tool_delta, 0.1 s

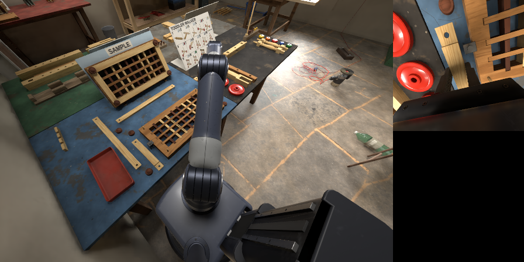R 94 587 758, 1 100 -2, -67 -1 -74, 31. Base. Head -46 56. Camera 664, 0 83 56, 100 0 0

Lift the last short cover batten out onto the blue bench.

R495495533501500500487 B500500500
